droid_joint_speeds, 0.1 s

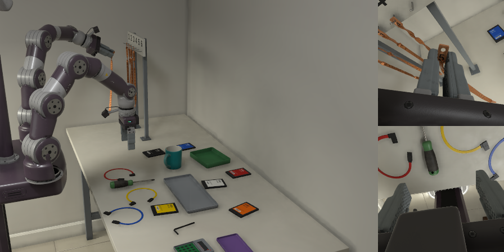R joints -25 14 18 96 0 52 25, 413 -26 221, 0 0 -100, 0 -100 0, 94. L joints 54 7 11 81 59 51 61, 475 505 495, 87 6 -49, -27 -76 -59, 12. Torso joints 650. Base. Camera -10 -1696 923, 36 87 -34, 92 -38 1

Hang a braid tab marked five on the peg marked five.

[0.00, 0.00, 0.00, 0.00, 0.00, 0.00, 0.00, 0.00, -0.01, 0.43, -0.09, -0.29, 0.45, 0.02, 1.06, 1.00, 0.000, 0.000, 0.000, 0.00]
